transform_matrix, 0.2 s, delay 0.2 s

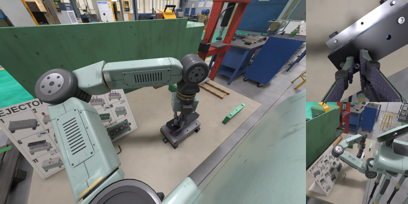R 388 -302 131, -1 0 -100, -56 -83 1, 9. Base. Camera 224 -48 504, 61 -42 -67, -57 -82 0
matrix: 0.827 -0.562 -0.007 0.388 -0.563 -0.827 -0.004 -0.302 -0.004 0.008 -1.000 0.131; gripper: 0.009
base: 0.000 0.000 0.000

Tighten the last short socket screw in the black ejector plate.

matrix: 0.088 -0.996 -0.001 0.383 -0.996 -0.088 -0.004 -0.304 0.004 0.001 -1.000 0.132; gripper: 0.006
